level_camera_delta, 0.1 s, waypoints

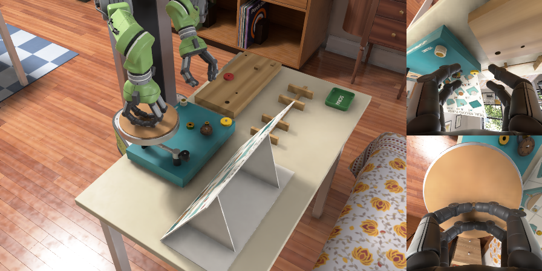R -170 746 840, 0 100 0, 98 0 -22, 2, tips 18 -9 131, 18 9 131, -18 6 129, -18 -6 129. L -12 810 1131, 31 75 -59, 89 0 46, 50, tips 18 33 147, 18 -33 147, -18 -33 147, -18 33 147. Base. Camera 936, -1 69 72, 100 1 0

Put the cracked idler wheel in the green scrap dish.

R500498500500501499498t500509494i500485490m500487492r500513492 L499501491500500500499t500500500i500499500m500499500r500501500 B500500500
